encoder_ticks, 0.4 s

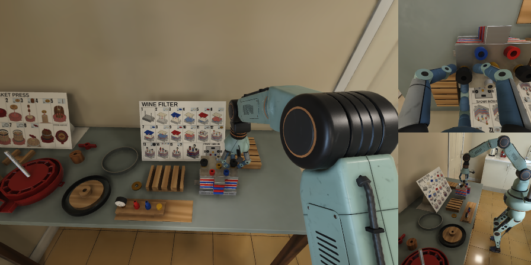R joints -9 35 83 -1 56 -49, 560 86 994, 0 -1 -100, 53 85 0, 37, tips 0 -26 146, 23 13 147, -23 13 147. Torso joints 304. Base. Head 1 40. Camera 56 212 1567, 77 2 -64, 3 -100 0
1948,2451,2995,2032,2681,1494,37,0,-26,146,23,13,147,-23,13,147,304,0,0,2048,2064,2499

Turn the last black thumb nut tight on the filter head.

1948,2454,2991,2032,2686,910,37,0,-26,146,22,14,147,-23,13,147,304,0,0,2048,2063,2498
